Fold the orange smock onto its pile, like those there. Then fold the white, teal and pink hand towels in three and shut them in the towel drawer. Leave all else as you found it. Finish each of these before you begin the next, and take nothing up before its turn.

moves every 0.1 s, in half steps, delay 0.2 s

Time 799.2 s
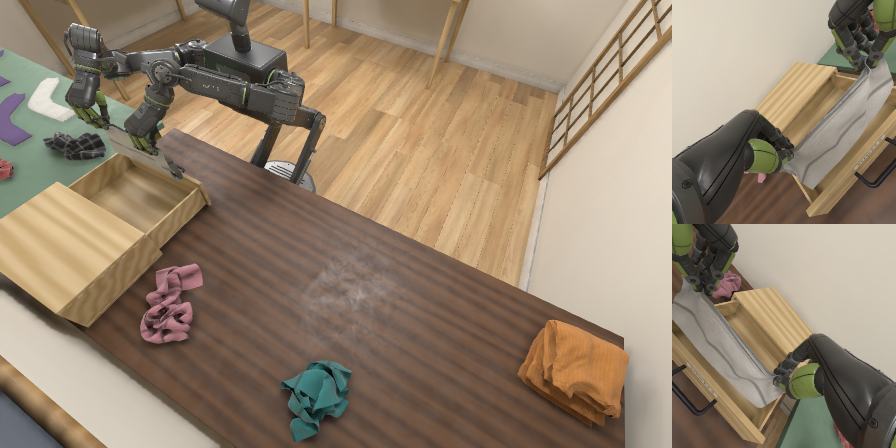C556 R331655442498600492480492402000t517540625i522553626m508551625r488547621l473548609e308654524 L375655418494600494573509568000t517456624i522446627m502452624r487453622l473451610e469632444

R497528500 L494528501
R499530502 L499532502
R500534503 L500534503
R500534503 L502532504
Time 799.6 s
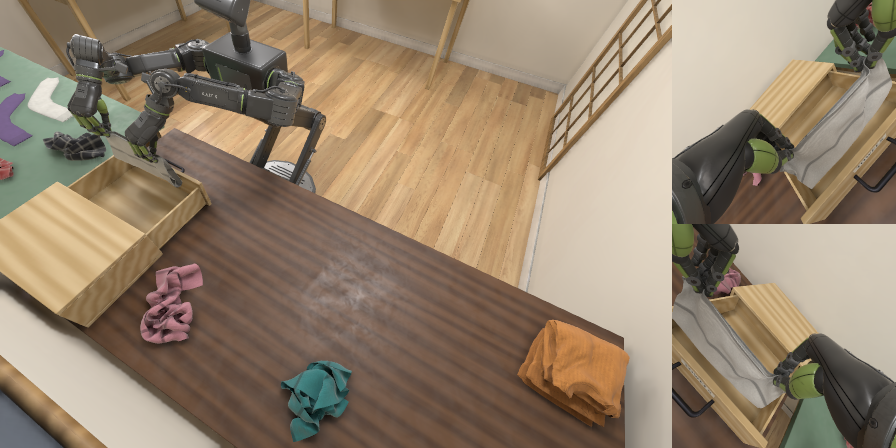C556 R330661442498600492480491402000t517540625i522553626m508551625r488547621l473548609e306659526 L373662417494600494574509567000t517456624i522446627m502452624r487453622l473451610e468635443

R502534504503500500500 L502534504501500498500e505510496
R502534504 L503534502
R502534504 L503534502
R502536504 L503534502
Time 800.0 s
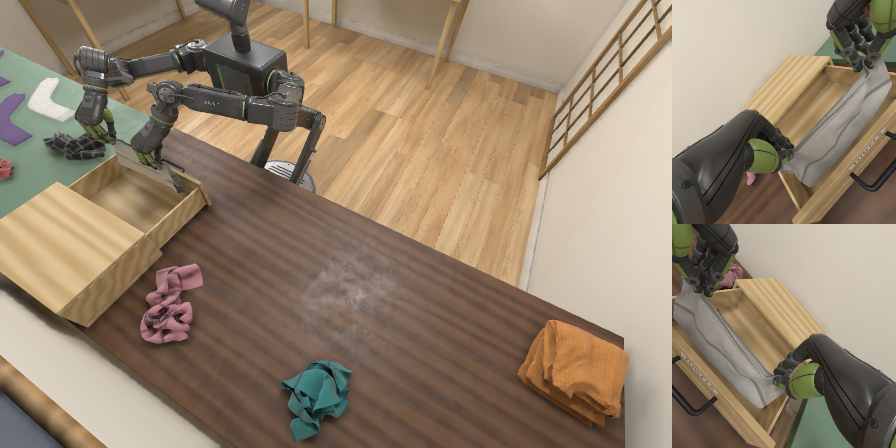C556 R330669442498600493480493402000t517540625i522553626m508551625r488547621l473548609e305663527 L373670418494600495574508567000t517456624i522446627m502452624r487453622l473451610e470638442

R502534501 L502534501
R500534500 L498534499503500500500
R496532495503500500500 L496534492
R494534488506500499500 L494532488502500497500
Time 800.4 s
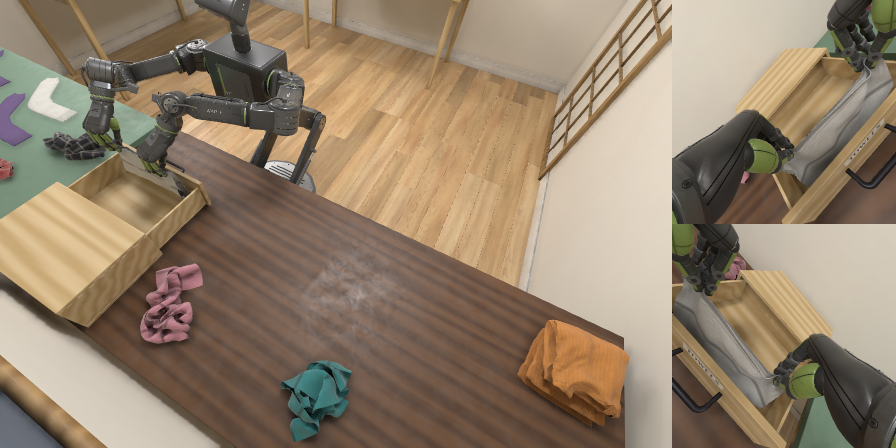C556 R330677442498600493480493402000t517540625i522553626m508551625r488547621l473548609e304668529 L373678418495600495574507567000t517456624i522446627m502452624r487453622l473451610e470642440

R491532481 L492532484502500497500
R490530480503500500500 L488530482502500497500
R488530479506500499500 L488530479503500495500e477510498
R486528478506500499500 L487528476503500495500e474510499
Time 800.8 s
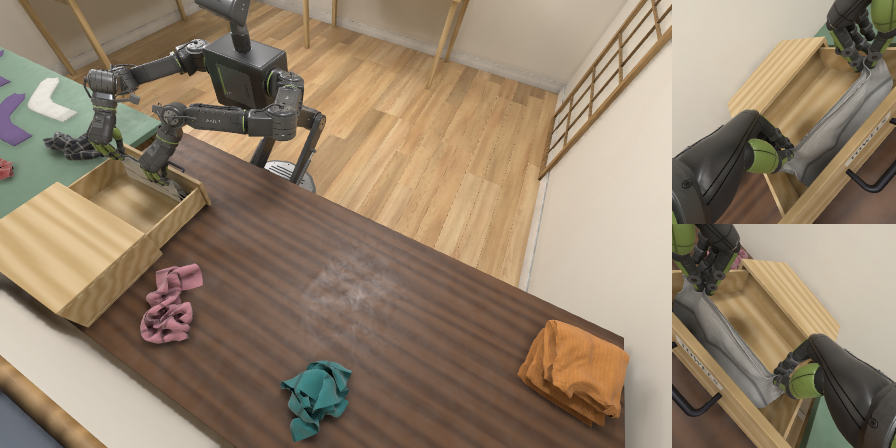C556 R328685439499600496480495402000t517540625i522553626m508551625r488547621l473548609e305671527 L371685415496600497574504567000t517456624i522446627m502452624r487453622l473451610e467645439

R487526476506500499500 L486526475503500495500e471512499
R486526475506500499500 L486526475502500497500
R486526475506500499500 L486526475504500498500
R486526475506500499500 L486526475505500496500
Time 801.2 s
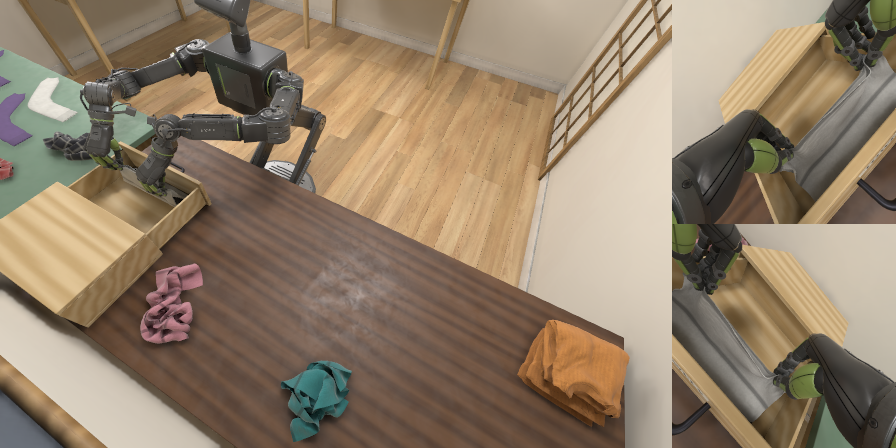C556 R325691434500600501480500402000t517540625i522553626m508551625r488547621l473548609e308672524 L368692409500600500574499567000t517456624i522446627m502452624r487453622l473451610e461648439

R486524475506500499500 L486524475503500495500
R487522476506500499500 L486522478503500495500
R489520477504500501500 L486520478503500495500
R488520479504500501500 L486520478502500497500
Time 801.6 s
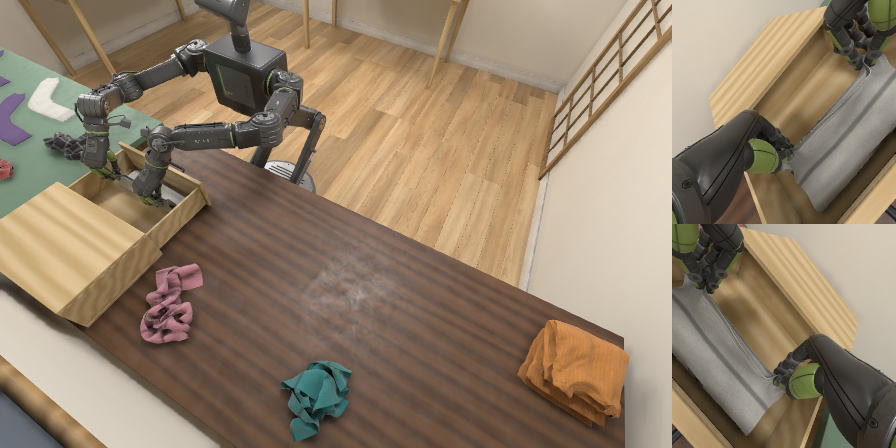C556 R322697428501600505480506402000t517540625i522553626m508551625r488547621l473548609e311673519 L365698404503600504574495567000t517456624i522446627m502452624r487453622l473451610e455651439

R486520478506500499500 L488522479502500497500
R487522476506500499500 L489524477503498495500
R487526476506500499500 L487526476503498495500
R488528479506500499500 L486526478503500495500
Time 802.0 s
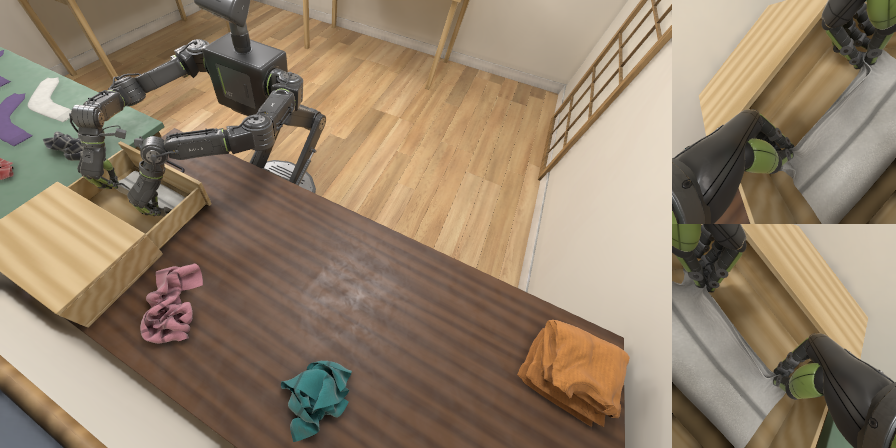C556 R319702424502600509480509402000t517540625i522553626m508551625r488547621l473548609e315673516 L362703399506600506574491567000t517456624i522446627m502452624r487453622l473451610e449654440

R492516487 L492516487502500497500
R500502497502500501500 L500504497501500498500
R502496504
hold
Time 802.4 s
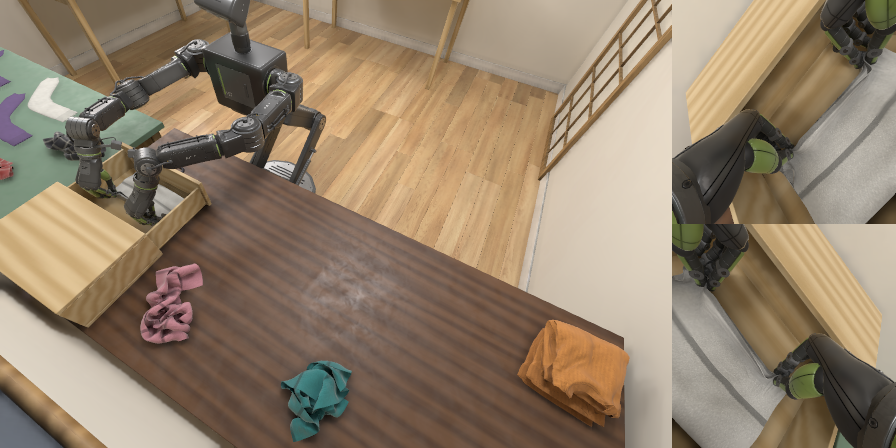C556 R317707419503599513481514403000t517540625i522553626m508551625r488547621l473548609e320673511 L360708395510599510573486567000t516456624i522446627m502452624r487453622l473451610e441658442

hold
hold
hold
L503498502
hold
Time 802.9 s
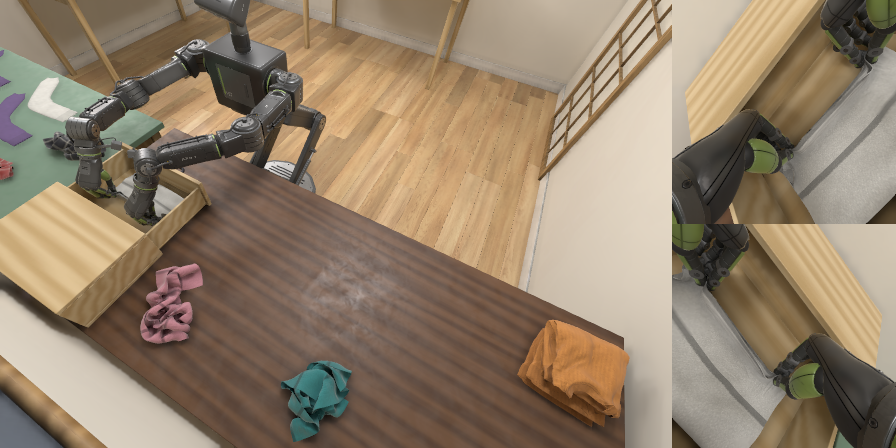C556 R317707419502599514481514403000t517540625i522553626m508551625r488547621l473548609e320672511 L360708395510599510573486567000t516456624i522446627m502452624r487453622l473451610e441658442

hold
L502498501
hold
R500498500497500500500t504538479i496476488m497490494r499502501l499503500 L502498501499500502500t504466480i496526488m503506496r500498500l499498500
R500496500493500500500t501517492i498492496m497501498r499512501l497510501 L500498500495500504500t501486492i499506497m502496499r499489501l499493500
R500496500490500500500t498492499i499511499m497515500r499524502l498521501e487502511 L500496500493500507500t499512500i499489500m500485501r500479500l498481501
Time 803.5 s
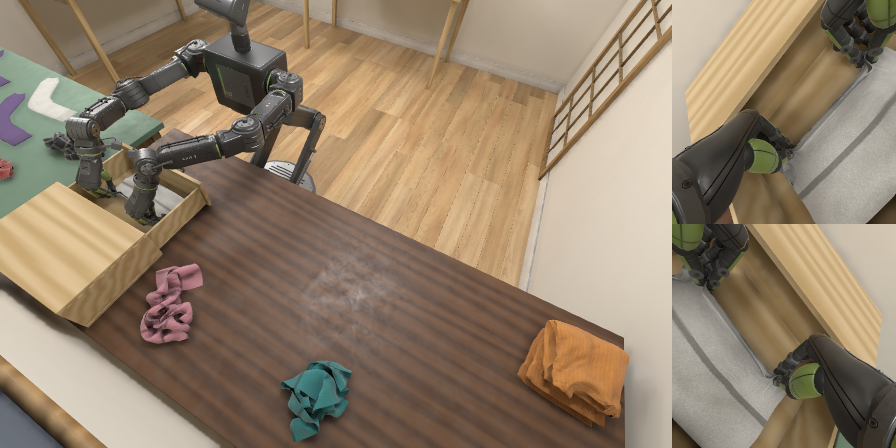C556 R317707419502599514481514403000t517540625i522553626m508551625r488547621l473548609e320672511 L360708395510599509573486567000t516456624i522446627m502452624r487453622l473451610e441658442

R501496498489500502500t498482500i499517500m498519501r500522500l500521500 L500496500491500509500t498523501i499484500m500482501r499478500l499478500
R501494498489500502500t499478500i499520499m498520500 L498496499493500510500t497527502i498481499m500482502r501485499l501483499
R503496500489500502500t500485501i500513500m499510500l501507499 L497496500494500508500t499517501i499489498m501487500
R501496498489500502500t500495500i500504499l501503499 L499496502493500507500t500505500i499497498m500494500l501496499
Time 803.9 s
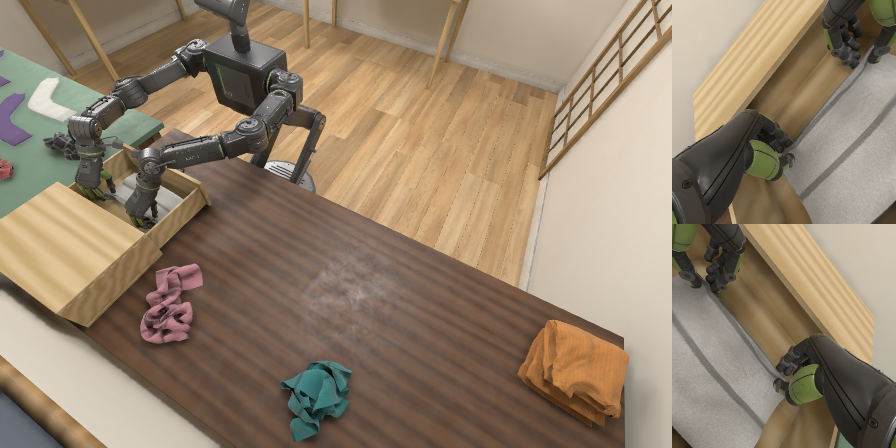C556 R317707418501600506480506402019t515531624i521564626m505566626r487569623l471569610e317673513 L359708394505600504573494568018t516468624i522435627m504437625r487432622l471432610e444658441

R501498498489500502500m500499500 L499496502491500509500i500502499m500498500r500499500l500498500
R501496498489500502500t500501500i500498500m500499500 L498496499493500510500e512496497
R501496498490500503500t500501500i500499500 L498496499494500508500t500499500
R501496498490502503500 L497494500493500507500
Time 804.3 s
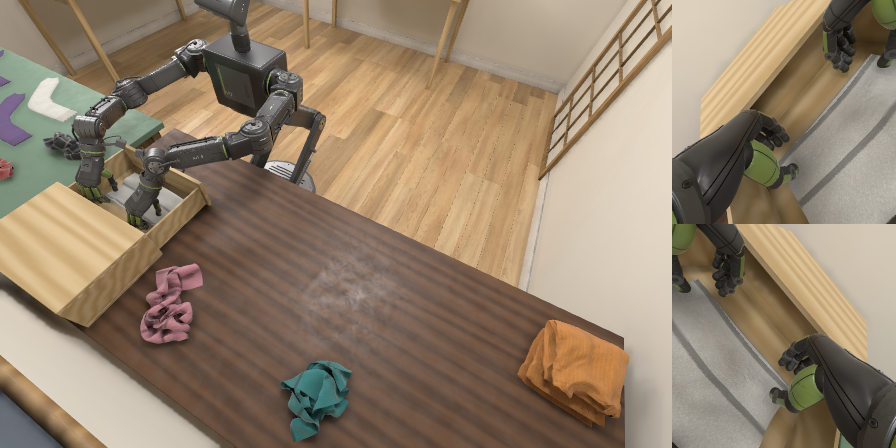C556 R317706417500600498480498402036t515521624i521572625m504572625r487571622l473573609e315676516 L358708393499600499574502568036t515479624i521428625m504428625r488428621l472426609e448658440

R501496498489500502500 L499496502493500507500
L500498500495500507500
R500498500497500500500 L502498501498500503500
hold
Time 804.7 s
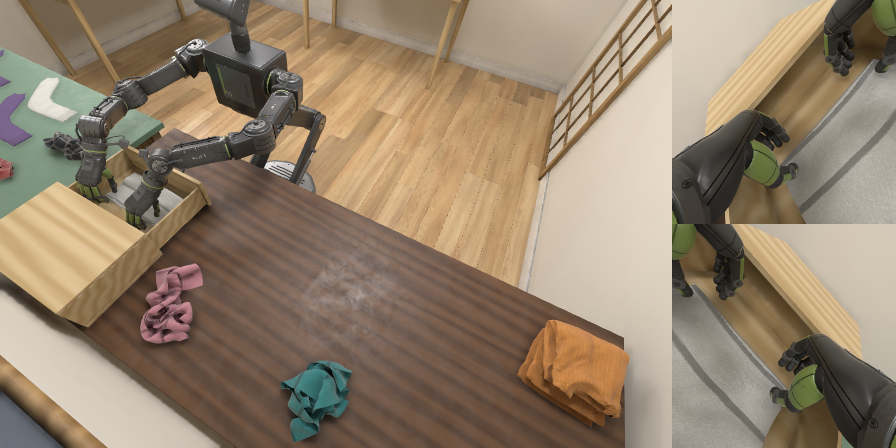C556 R316706416498600490480490402034t515522624i521571625m504571625r487571622l473574609e313678519 L357707393493600493573510567035t515478624i521429625m504428625r487428621l472426609e451657439

R502498501
hold
R500498500496500499500 L498498499498500503500
R500500497489500502500 L495500497493500507500
R499502494488500503500 L495502497490500510500
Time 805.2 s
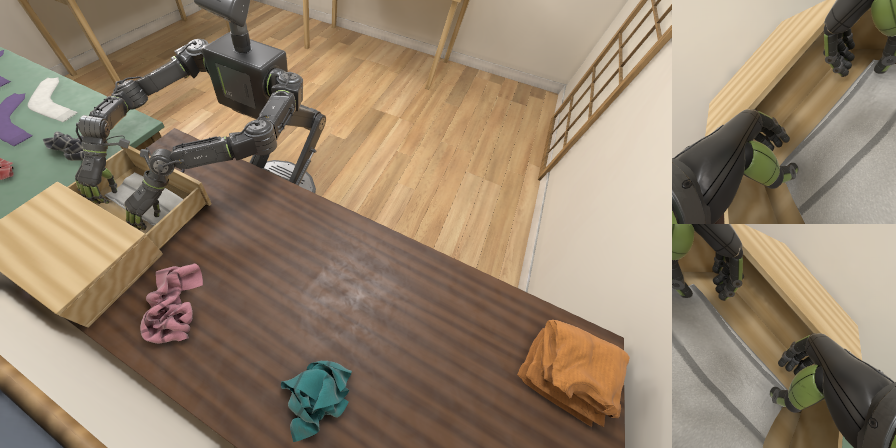C556 R316706416498599489480489403034t515522624i521571625m504571625r487571622l473574609e313678519 L357707393492599493573511567035t515478624i521429625m504428625r487428621l472426609e451658439

R500502493486500502500 L495502497490500510500
R501500496486500502500 L495498497490500510500
R500496497489500502500 L497494498491502509500
R498492499493500503500
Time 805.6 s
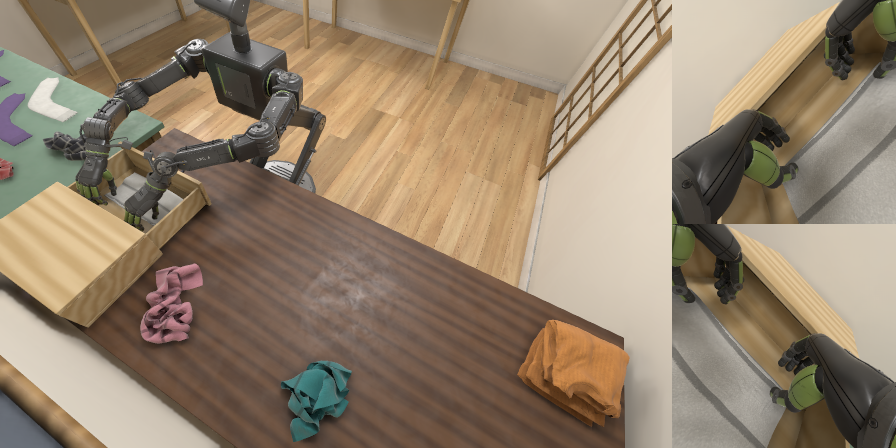C556 R316707414497598480480480404034t515522624i521571625m504571625r487571622l473574609e312681521 L356708391486598486572520566035t515478624i521429625m504428625r487428621l472426609e453659439

L502496501498500503500
R502498501
hold
hold
